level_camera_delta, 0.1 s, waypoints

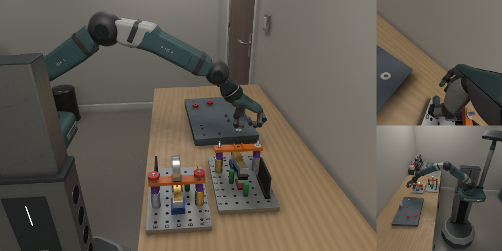R 199 490 902, 0 100 1, 100 0 -4, 17, tips 17 25 107, 17 69 108, 6 44 74. Base. Camera 596, -1 46 89, 100 2 0

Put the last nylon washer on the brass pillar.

R494519579500486500501t501499500i500500500m500500500 B501500500
